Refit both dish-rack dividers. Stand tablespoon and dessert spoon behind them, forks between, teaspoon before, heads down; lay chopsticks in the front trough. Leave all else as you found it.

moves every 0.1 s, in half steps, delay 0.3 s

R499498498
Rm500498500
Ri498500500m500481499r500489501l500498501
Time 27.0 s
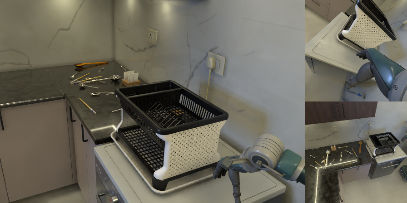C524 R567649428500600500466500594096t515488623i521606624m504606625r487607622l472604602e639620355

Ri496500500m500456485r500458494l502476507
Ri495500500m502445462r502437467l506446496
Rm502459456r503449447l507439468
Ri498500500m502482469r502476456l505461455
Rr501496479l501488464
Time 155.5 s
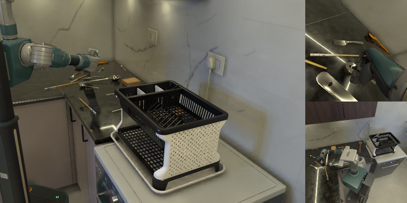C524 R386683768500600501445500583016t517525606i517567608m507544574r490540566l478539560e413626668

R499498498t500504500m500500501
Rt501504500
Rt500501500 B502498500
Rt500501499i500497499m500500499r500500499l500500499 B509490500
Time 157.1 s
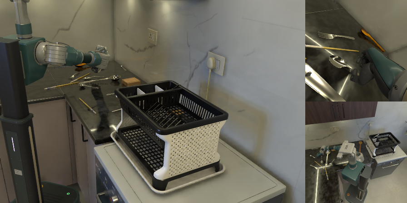C524 R399680777500600501444500583011t518528606i518565607m506543574r490540567l478539560e429624677

hold
hold
R499510498
R501520496
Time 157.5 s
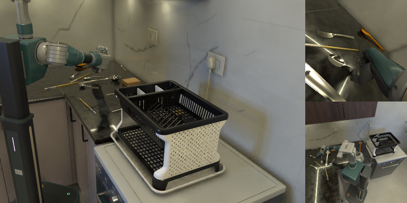C524 R400680777500600500444500583011t518528606i518565607m506543574r490540567l478539560e429624677

R499526496
R497524497
R497516497
hold
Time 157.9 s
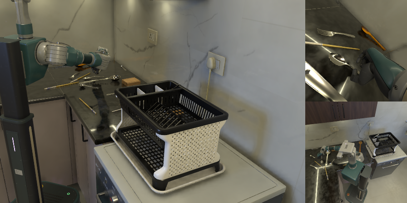C524 R401683777500600500444500583011t518528606i518565607m506543574r490540567l478539560e429625677

hold
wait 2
R498500500
R500504500
R500508500500498500500
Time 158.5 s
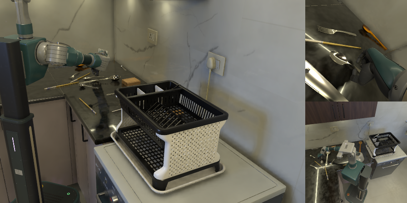C524 R400686777500600500444500583011t518528606i518565607m506543574r490540567l478539560e428627677

R500510500
R499510498
R499510498
R499510498
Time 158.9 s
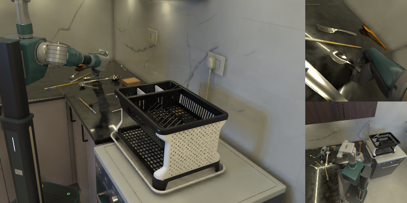C524 R401687777500600500444500583011t518528606i518565607m506543574r490540567l478539560e427628677

R497510497
R497510497
R499510498
R499508498
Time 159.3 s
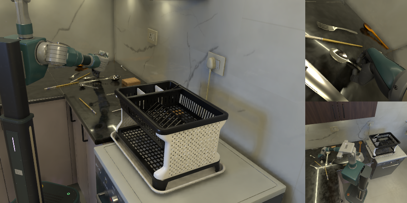C524 R401690777500600500444500583011t518528606i518565607m506543574r490540567l478539560e426629678

R499508498
R497510497
R497498497
Rt500500501
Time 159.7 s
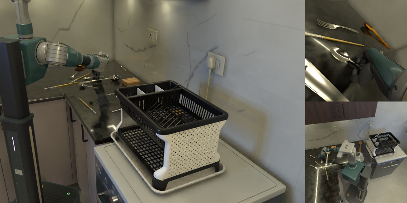C524 R401692777500600500444500583011t518528606i518565607m506543574r490540567l478539560e425630678

Ri500500501
hold
hold
hold
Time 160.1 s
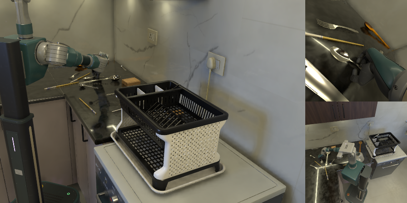C524 R401692777500600500444500583011t518528606i518565607m506543574r490540567l478539560e424630678

R497490497499500498500t500503500i500497500
R497482495t500505500i500495500
R499484498
Rt500503500i501495500
Ri501495500
Rt500502500i501495500
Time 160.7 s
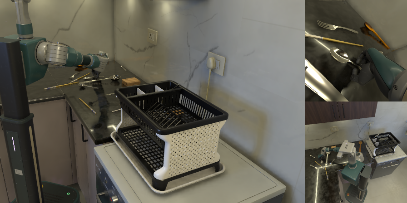C524 R401690777501600500444501583008t518531606i518563608m506543574r490540567l478539560e425629678

Rt500502500i500495500
Rt500503500i500495500
Rt500503500i501495500
Rt500499499i500499499r500500499
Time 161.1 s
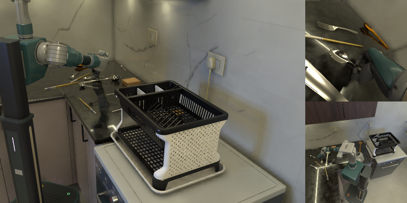C524 R401690777501600500444501583001t518534607i519557608m506543574r490540567l478539560e425629678

Rt500502498i500498498m500500499r500500498l500500499
R497500497t501504497i501496497m500500497r500500497l501500497
Rt501506497i501495497r500500497
Ri501494497m500500497r500500497l501501497
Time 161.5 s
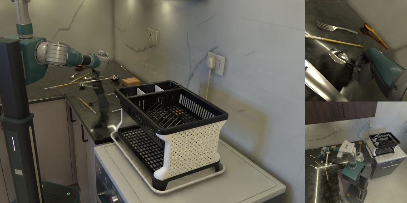C524 R401690777501600500444501583000t518536607i519553609m506543574r490540566l478539560e425629678

Rm500500497r500500497l501501497
R495498497t500506498m500500497r500500497
Rm500500497r500500497l500500498
Rm500500497r500500497l500500498
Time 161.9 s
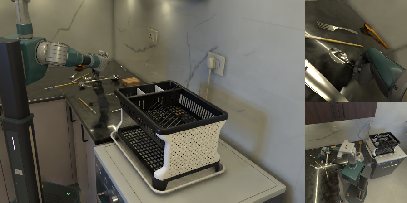C524 R401690777501600500444501583000t518536606i519552607m506544571r490540563l479539557e425629678

R499500498
Rm500500497r500501498l500501498
R499492498
R499478498
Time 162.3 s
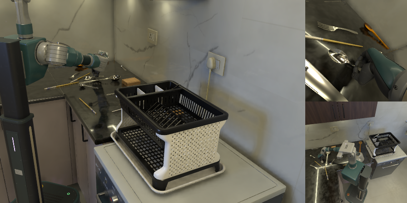C524 R401689777501600500444501583000t518536606i519552607m507544567r490540559l479540554e425629678

R497452497t501506497i501496498m500501498r499501499l500501499
R497428497
R501412488
R511408472r500501499
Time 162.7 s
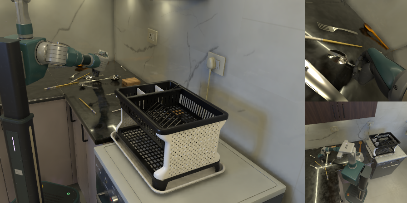C524 R401688777501600499444501583000t517537606i519551607m507544565r490541558l479541552e426628678

R528418447e566466457
R545434418500502498500
R556448399500504498500
R557452395502506499500
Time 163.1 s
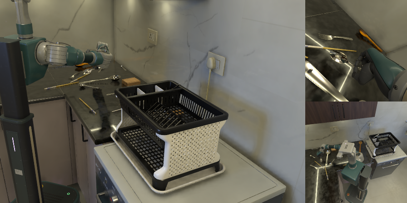C524 R402671775501600500444501583000t518537606i520551607m507545563r490542557l478542551e433622675

R557452395500506498500
R555454394501506496500
R557454395501508496500
R557454395501510494500e547466392
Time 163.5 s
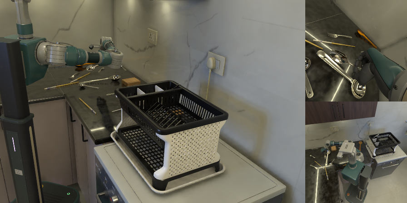C524 R414658756502600502446500584000t518537606i520551607m507545563r490542556l478542551e453617658

R557452397501510494500
R557452397501510494500
R557452395501512494500
R557452395502514492500
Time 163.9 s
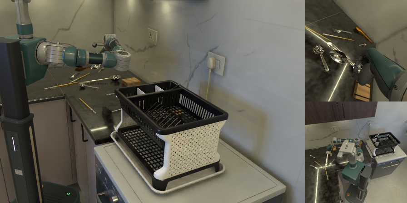C524 R427648734506600503452500588000t518537606i520551607m507545563r490542556l478542551e465611635

R557452397502514492500
R557452397502516490500
R557452397502516490500
R557454397502518490500
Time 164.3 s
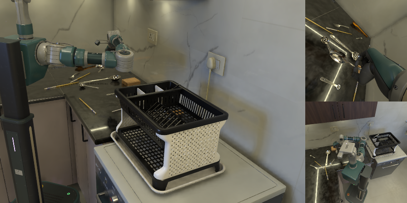C524 R441638711512599505460500592000t518537606i520551607m507545563r490542556l478542551e470604611

R556452399501518488500t502506496i500498499r500501499
R556452399501520486500
R554452398501520486500
R555454396501522488500e447488408
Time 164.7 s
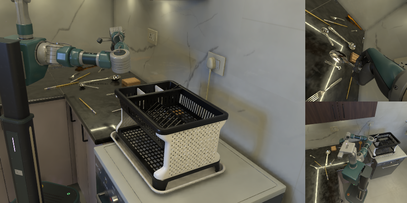C524 R454628689519598506472500596000t518537606i520551607m507545563r490542556l478542551e467598585

R556454399501522486500e445496416
R556454401500524484500e444496426
R556454401500524484500e444500435
R556454401498526483500
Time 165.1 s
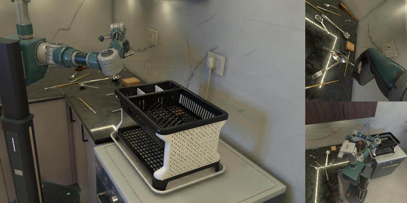C524 R467618667529596504487500599000t518537606i519551607m507545563r490543556l478542551e457593564

R556452401498528483500
R556452401496528483500
R557454403496528483500
R557456403494530482500
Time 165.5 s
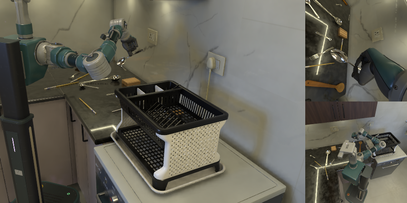C524 R481608646541591498504500600000t518537606i519551607m507545563r490543556l478542551e445593549

R557454403493532480500
R557454405493532480500e471492483
R557454405491532479500
R559454405488534481500e489496493
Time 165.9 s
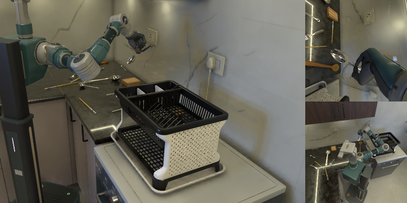C524 R494598624550585486526500597000t518537606i519551607m507545563r490543556l478542551e435592540

R559456405486536480500e502502500
R561462406486538480500e502500500
R561476404484538480500
R562494402482540481500
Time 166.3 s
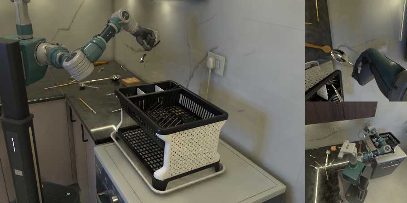C524 R508588601557576468548500588000t518537606i519551607m507545563r490543556l478542551e430590537

R561522406480540483500i500498500
R559550414480538483500
R550562432483530485500
R535556451486522490500
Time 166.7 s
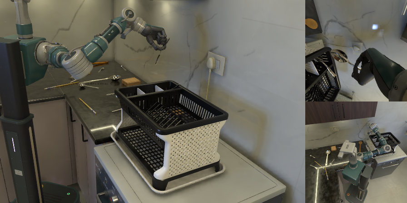C524 R521582579554563445571500570000t518537606i519551607m507545563r490543556l478542551e429588537

R519538472491514494500
R506516491
hold
hold
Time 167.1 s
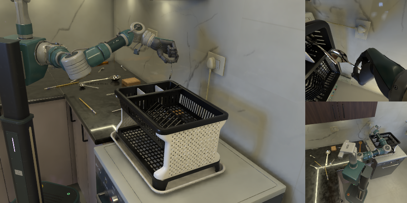C524 R532592562545550426586500552000t518537606i519551607m507545563r490543556l478542551e428589536

hold
hold
hold
hold
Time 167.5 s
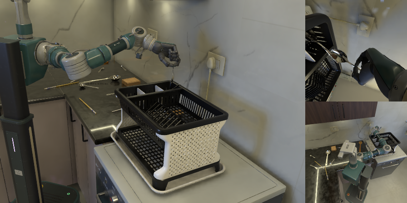C524 R533595560543549424587500550000t518537606i519551607m507545563r490543556l478542551e428590536

R500498506t501507495i500498500
R500498508
hold
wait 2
R497512505486500499500
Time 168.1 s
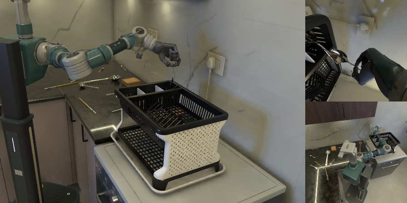C524 R533595561543549424587500550000t518537606i519552607m507545563r490543556l478542551e428590536

R496528507474498496500
R496548507481498495500
R495562503492500498500
R491570502e497528495
R486572505
